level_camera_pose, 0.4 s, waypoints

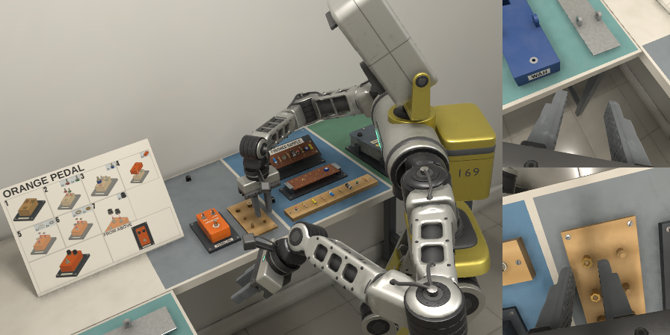R -93 930 1244, 0 100 0, -89 0 -46, 25. L -135 820 830, -72 68 14, 19 0 98, 39. Base. Camera 982, -7 53 84, 99 14 0
R477733561500600500411500454025 L466705458428568514519500598039 B500500500

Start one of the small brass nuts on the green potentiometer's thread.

R477735561500600500411500455019
